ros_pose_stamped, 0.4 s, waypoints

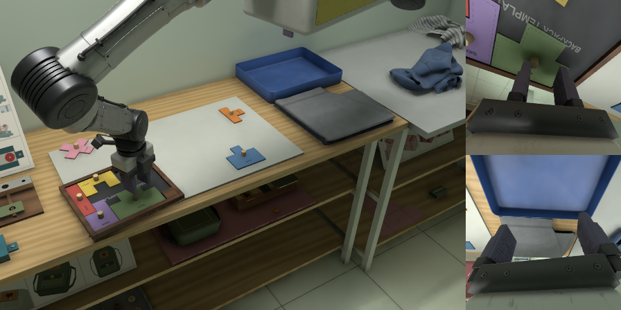R 351 -399 211, 0 0 -100, 0 -100 0, 94. L 221 370 64, 0 0 -100, 18 -98 0, 36. Base. Camera -581 831 826, 57 -56 -60, -70 -71 1
right_pose: {position: {x: 0.3506, y: -0.3995, z: 0.2112}, orientation: {x: 1.000, y: 0.000, z: 0.000, w: 0.000}}
right_gripper: {position: 0.0940}
left_pose: {position: {x: 0.2211, y: 0.3698, z: 0.0635}, orientation: {x: 0.996, y: 0.090, z: -0.002, w: 0.001}}
left_gripper: {position: 0.0362}
base: {forward: 0.0000, left: 0.0000, turn_left: 0.000}

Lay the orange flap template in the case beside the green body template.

right_pose: {position: {x: 0.3507, y: -0.4002, z: 0.2115}, orientation: {x: 1.000, y: 0.000, z: 0.000, w: 0.001}}
left_pose: {position: {x: 0.2624, y: 0.2165, z: 0.0693}, orientation: {x: 0.985, y: 0.174, z: -0.002, w: 0.001}}
